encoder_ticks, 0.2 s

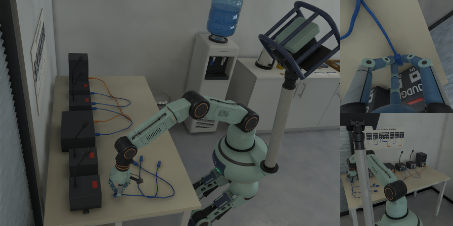R joints -13 51 59 -2 55 -6, 632 160 790, 9 3 -100, 93 35 9, 11, tips 0 -13 144, 15 11 146, -9 0 142. Torso joints 190. Base. Camera 833 1036 1821, -34 -77 -54, -94 31 14
1895,2629,2714,2024,2670,1974,11,0,-13,144,15,11,146,-9,0,142,190,0,0,2048

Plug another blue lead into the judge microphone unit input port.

1888,2587,2815,1999,2613,1997,0,1,-5,140,-4,-4,133,-1,6,141,190,0,0,2048
